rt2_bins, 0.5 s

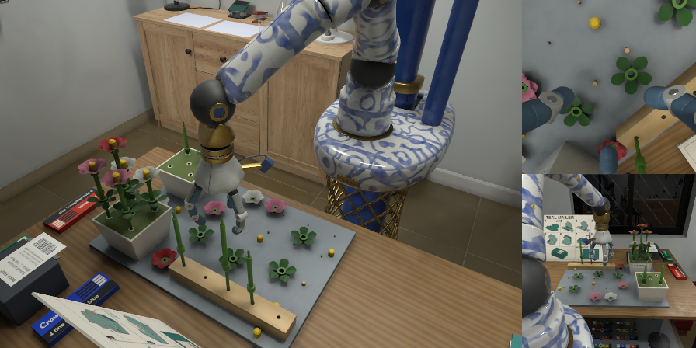R 538 -110 900, 0 -1 -100, 97 25 -1, 69, tips 0 -42 147, 37 21 147, -37 21 147. Base. Camera 968 263 1426, -67 -44 -60, -54 84 -1

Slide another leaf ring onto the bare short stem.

0 141 146 87 128 128 117 131 128 128 128 128 128 128 128 128 128 128 128 128
